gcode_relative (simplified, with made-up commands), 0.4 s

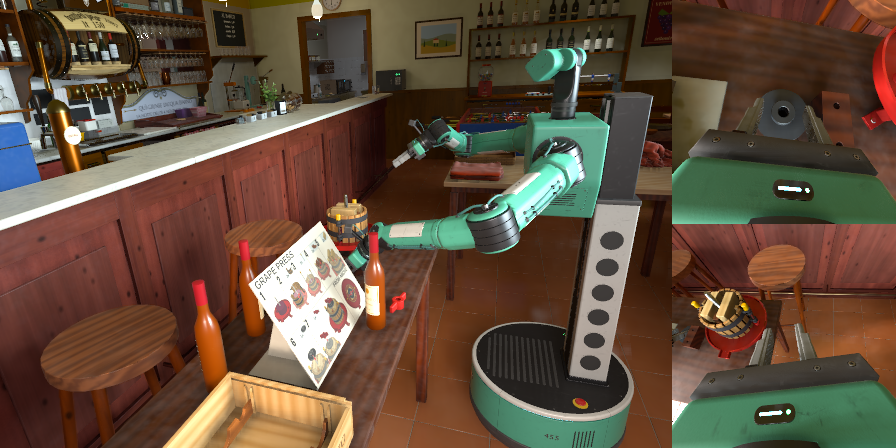R 628 -100 282, 79 21 -58, 25 -97 0, 33. L 700 420 37, 73 -5 -68, -7 -100 0, 58. Base. Camera 247 1578 665, 34 -87 -35, -94 -35 -6

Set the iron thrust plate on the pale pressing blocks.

T1 G91 G1 X-0.3 Y-0.3 Z0.1
T2 G91 G1 X1.4 Y-0.3 Z-13.2
